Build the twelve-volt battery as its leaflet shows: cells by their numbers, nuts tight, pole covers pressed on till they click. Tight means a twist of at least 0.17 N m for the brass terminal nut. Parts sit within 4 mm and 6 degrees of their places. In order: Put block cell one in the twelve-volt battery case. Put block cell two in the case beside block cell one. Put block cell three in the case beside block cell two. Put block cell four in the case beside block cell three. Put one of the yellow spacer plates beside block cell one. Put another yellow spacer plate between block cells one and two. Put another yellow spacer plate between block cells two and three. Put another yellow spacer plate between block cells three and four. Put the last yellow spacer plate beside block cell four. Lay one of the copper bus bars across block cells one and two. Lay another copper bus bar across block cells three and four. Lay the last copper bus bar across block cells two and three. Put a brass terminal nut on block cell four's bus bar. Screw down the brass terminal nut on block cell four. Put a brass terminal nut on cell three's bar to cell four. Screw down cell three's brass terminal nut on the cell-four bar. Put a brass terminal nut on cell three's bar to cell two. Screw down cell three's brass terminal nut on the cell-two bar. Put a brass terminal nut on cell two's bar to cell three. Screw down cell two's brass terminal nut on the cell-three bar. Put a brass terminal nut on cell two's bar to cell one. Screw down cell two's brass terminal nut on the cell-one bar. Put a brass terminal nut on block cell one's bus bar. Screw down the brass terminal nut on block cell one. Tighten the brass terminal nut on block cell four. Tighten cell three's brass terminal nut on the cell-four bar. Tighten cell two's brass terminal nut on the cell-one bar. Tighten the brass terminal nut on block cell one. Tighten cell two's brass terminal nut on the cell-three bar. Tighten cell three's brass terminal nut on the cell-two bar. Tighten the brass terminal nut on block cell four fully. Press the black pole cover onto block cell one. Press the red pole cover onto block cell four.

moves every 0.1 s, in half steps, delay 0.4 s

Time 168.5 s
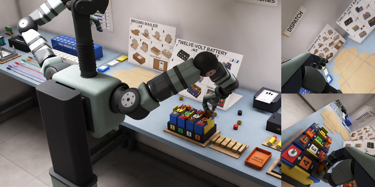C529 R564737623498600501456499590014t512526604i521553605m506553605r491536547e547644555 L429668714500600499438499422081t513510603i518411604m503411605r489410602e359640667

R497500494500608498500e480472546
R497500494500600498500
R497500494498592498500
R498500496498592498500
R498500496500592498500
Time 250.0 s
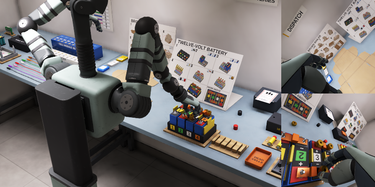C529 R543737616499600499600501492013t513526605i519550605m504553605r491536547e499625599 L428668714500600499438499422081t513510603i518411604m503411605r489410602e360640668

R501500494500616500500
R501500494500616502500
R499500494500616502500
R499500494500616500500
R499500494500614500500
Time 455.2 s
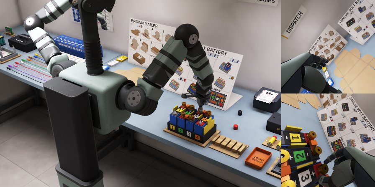C529 R555738630499600500515500599017t511519604i515561605m506536558r491534552e534628585 L434668720500600499438499422081t513510603i518411604m503411605r489410602e365640673

R502500498t501506500i500496500
Ri500496500
R500500498t500505500i500495500
Rt500504500i500496500
Rt500499500i500496500
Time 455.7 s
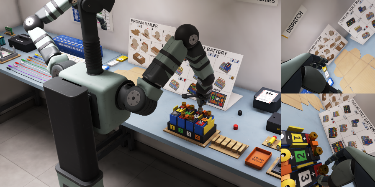C529 R554738630499600500514500599014t512521605i513559605m506536562r491534555e534628585 L434668720500600499438499422081t513510603i518411604m503411605r489410602e365640673

Rt501506498i501495498
Rt501514496i502487496m500500498r500500498
Rt502523492i503480492m500500497
Rt502522492r500500497
Ri504480493m500500497
Ri504480492m500500497r500500498
Rr500500498
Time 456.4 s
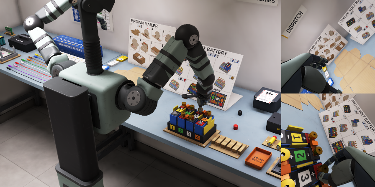C529 R555739630499600500515500599007t513526604i513554605m506536561r491534554e534628585 L434668720500600499438499422081t513510603i518411604m503411605r489410602e365640673

Rm500500497r500500498
hold
Rm500500497r500501498
R496500498500508500500
R496500498500532500500
R496498498500554500500m500501499r500501498
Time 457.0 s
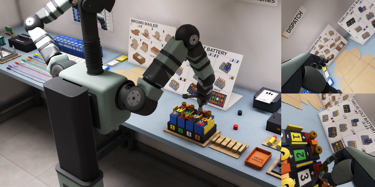C529 R555738630499600500515500599006t514526604i516554605m506537556r491534550e534628585 L434668720500600499438499422081t513510603i518411604m503411605r489410602e365640673

R496498498500564500500
R498498500500564500500
R498498500500564500500t506520493r500501499
R500498498502564500500t509520493
R500498498502566500500t512520492
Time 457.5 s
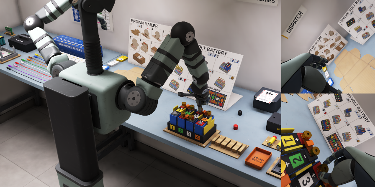C529 R555739630499600500547501588006t510527604i517553605m506537553r491536548e527626590 L434668720500600499438499422081t513510603i518411604m503411605r489410602e365640673

R502498498500556498500e449508539
R502498498500532498500t515520492
R502498496
Rt518520492i498481492
hold
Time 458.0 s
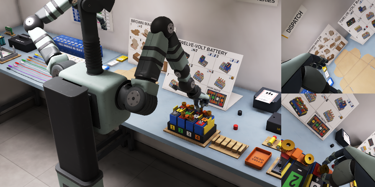C529 R554739630500600500587501549004t505528603i518552605m506537553r491537547e510626604 L434668720500600499438499422081t513510603i518411604m503411605r489410602e365640673

Rt511513496i499487495
R496498502502498502500t498503499i504497499
R494498505500492502500t495500499i505500500
R494498503500484500500i504500500
R496496500500474500500t498499500i502500500
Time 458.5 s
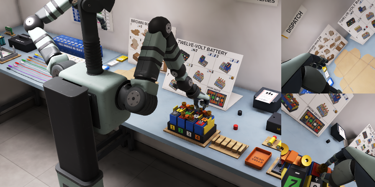C529 R555739629500600500589500545004t510528604i513552604m506537553r491537547e509626604 L435668720500600499438499422081t513510603i518411604m503411605r489410602e365640673

R500496498500460502500t500499500i501500500
R502496496500458500500t500496500i501503500
R502496496502474500500t505492500i499506500m500499504r500498503
Rt506493501i497507500m500499506r500499504
Rt506495501i495505500m500499506r500499504
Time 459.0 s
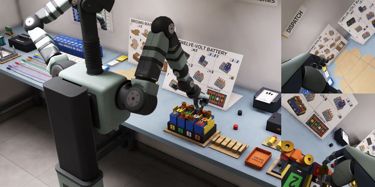C529 R554738630499600500579501562007t504526603i518554605m506537553r491537547e515624599 L434668720500600499438499422081t513510603i518411604m503411605r489410602e365640673

Rt504498501i496502500m499500505r500499505
Rt503500501i497499500m499500504r500499504
R502500496r500499504
R501500494
hold
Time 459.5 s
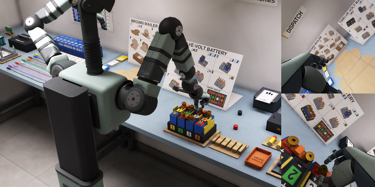C529 R554738630499600500571500570018t510518604i514561605m506536560r491535551e519624595 L434668720500600499438499422081t513510603i518411604m503411605r489410602e365640673

hold
hold
R500480498
R498460498500498500500
R492462501500486500500
R485476507500468500500
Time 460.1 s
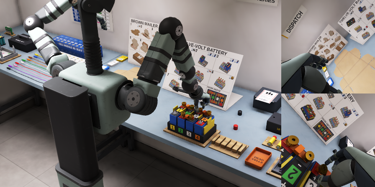C529 R555738630499600500571500570017t512519605i513560605m505536562r491534555e519624595 L434668720500600499438499422081t513510603i518411604m503411605r489410602e365640673

R476494518500444500500
R468506527500428500500
R470518525500430500500
R476524518500444500500
R485530509500468500500
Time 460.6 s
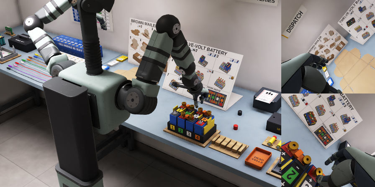C529 R552731631499600500558500581017t512519605i513560605m505536562r491534555e520620587 L434668720500600499438500422081t513510603i518411604m503411605r489410602e365640673

R492530503
R498520498500498500500
hold
hold
hold
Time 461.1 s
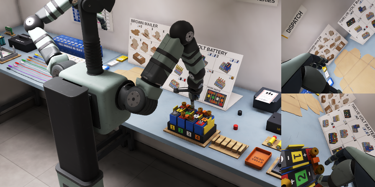C529 R546737637499600500515500599017t512519605i513560605m505536562r491534555e530627587 L434668720500600499438499422081t513510603i518411604m503411605r489410602e365640673

Rt500504500i499497500
R500498498t500506500i499496500
Ri500496500
Rt500505500i500495500
Rt500505500i500495500
Rt500505500i500495500
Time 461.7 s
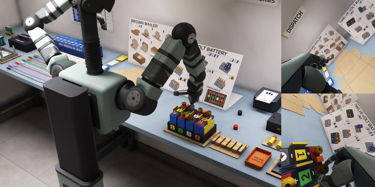C529 R546738637499600500514500599013t512521605i512559605m505536562r491534555e531627587 L434668720500600499438499422081t513510603i518411604m503411605r489410602e365640673

Rt501505499i501495499
Rt501513496i502487496m500500498r500500498
Rt502520492i503480492m500500497
Rt502522491i503479491r500500497
Rt502523491i504478491m500500497
Rr500500498
Rm500500497r500500498
Rr500500498
hold
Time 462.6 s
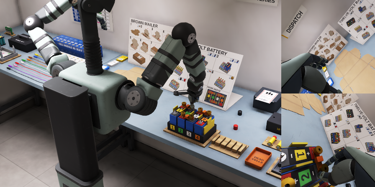C529 R546739637499600500514500599005t513527605i513554605m505536559r491534552e531627587 L434668720500600499438499422081t513510603i518411604m503411605r489410602e365640673

Rm500500498r500500498
R500498498502514500500
R498498498502540500500
R498498498500558500500m500501498r500501498
R500498498500564500500
R500498498500564500500
R502498496500564500500t508522491r500501499
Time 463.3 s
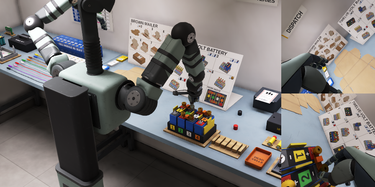C529 R546739637499600500527500596005t512527605i513554605m505536555r491534549e528626589 L434668720500600499438499422081t513510603i518411604m503411605r489410602e365640673

R502498496500566500500
R501498494500566500500t512522492e445510539
R501498494500552500500e482508518
R503498494500528500500
Rt514523491i502479492
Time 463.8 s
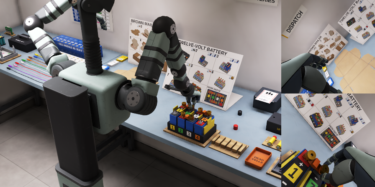C529 R546739637499600500576501565005t506528604i514553605m505537553r491536547e509625603 L434668720500600499438499422081t513510603i518411604m503411605r489410602e365640673

hold
hold
Ri503481493
R496498504502498500500t504511497i501490497
R494498505502494500500t499500500i500501500
